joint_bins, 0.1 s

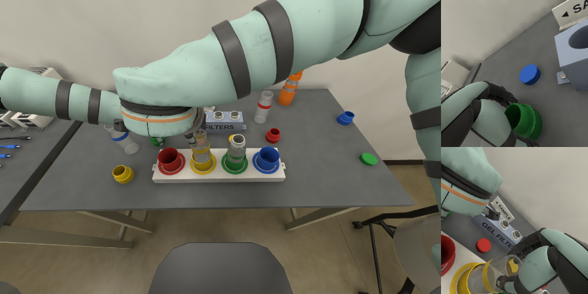R joints 130 29 -87 111 -131 109 -96, 412 60 161, 0 -3 -100, 98 -17 0, 30, tips 13 17 104, 18 58 105, 4 60 105. L joints 114 63 -115 117 -144 88 -81, 520 235 24, -1 0 -100, -77 -64 1, 62, tips 13 -1 105, 18 -76 105, 3 -77 105. Torso joints 192. Base. Head 0 43. Camera 174 1 441, 59 0 -81, 0 -100 0

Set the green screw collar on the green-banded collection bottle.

125 126 125 130 125 126 133 47 128 128 128 128 128 128 128 128 128 127 127 128 127 127 127 129 166 128 128 128 128 128 128 128 128 128 128 128 128 128 128 128
